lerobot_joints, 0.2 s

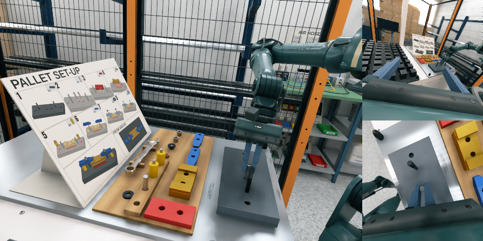R joints 39 85 -60 136 -112 59 12, 339 -277 62, 27 22 -94, 64 -76 1, 10. L joints 18 35 22 103 -66 89 -47, 438 278 287, 31 -95 -7, -95 -31 3, 110. Torso joints 475. Base. Camera 751 78 376, -46 -81 -37, -88 46 8
{"right_j1.pos": 38.8, "right_j2.pos": 85.3, "right_j3.pos": -59.6, "right_j4.pos": 135.5, "right_j5.pos": -112.3, "right_j6.pos": 58.9, "right_j7.pos": 12.5, "right_grip.pos": 9, "left_j1.pos": 17.8, "left_j2.pos": 34.6, "left_j3.pos": 22.2, "left_j4.pos": 103.3, "left_j5.pos": -65.7, "left_j6.pos": 88.8, "left_j7.pos": -47.3, "left_grip.pos": 100, "t1.pos": 475.0, "forward.pos": 0.0, "left.pos": 0.0, "turn_left.pos": 0.0}

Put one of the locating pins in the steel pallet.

{"right_j1.pos": 38.3, "right_j2.pos": 85.0, "right_j3.pos": -60.0, "right_j4.pos": 135.1, "right_j5.pos": -113.3, "right_j6.pos": 58.0, "right_j7.pos": 12.6, "right_grip.pos": 6, "left_j1.pos": 17.8, "left_j2.pos": 34.6, "left_j3.pos": 22.2, "left_j4.pos": 103.2, "left_j5.pos": -65.7, "left_j6.pos": 88.8, "left_j7.pos": -47.3, "left_grip.pos": 100, "t1.pos": 475.0, "forward.pos": 0.1, "left.pos": 0.0, "turn_left.pos": 0.0}
